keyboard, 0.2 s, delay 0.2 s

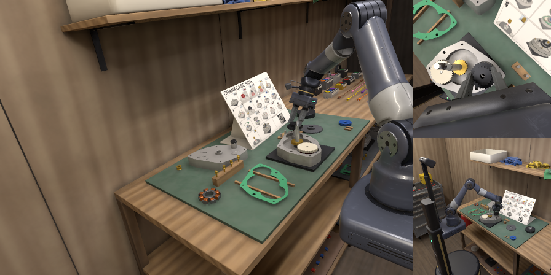R 326 451 1085, -40 91 -15, -36 0 93, 41. Base. Camera 581, -5 40 92, 99 13 0

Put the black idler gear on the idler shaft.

> x6
